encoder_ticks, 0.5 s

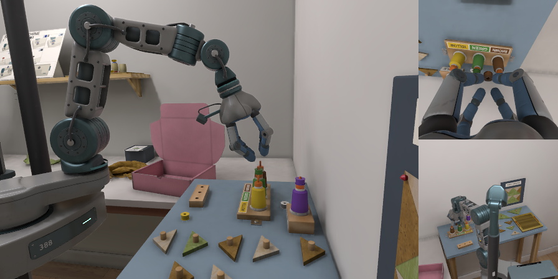R joints -59 34 7 104 5 47 -41, 557 313 127, 36 10 -93, 42 87 26, 26, tips 0 -24 157, 24 0 157, 0 21 156, -22 0 155. Torso joints 523. Base. Camera 715 -367 301, -38 90 -20, 92 38 -5
1375,2434,2130,3233,2104,2579,1583,26,0,-24,157,24,0,157,0,21,156,-22,0,155,523,0,0,2048

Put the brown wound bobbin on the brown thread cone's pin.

1370,2392,2198,3155,2131,2582,1607,24,0,-22,156,21,0,156,0,21,156,-22,0,156,523,0,0,2048
